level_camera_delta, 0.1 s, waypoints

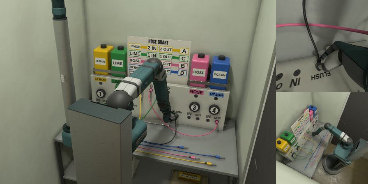R 271 1002 1583, 74 38 56, -52 85 11, 5, tips 17 30 124, 16 55 126, 7 45 63. Base. Camera 1072, 0 45 89, 100 -1 0

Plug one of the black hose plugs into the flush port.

R502499503501500499495t502520493i503480492m500500500 B500500500
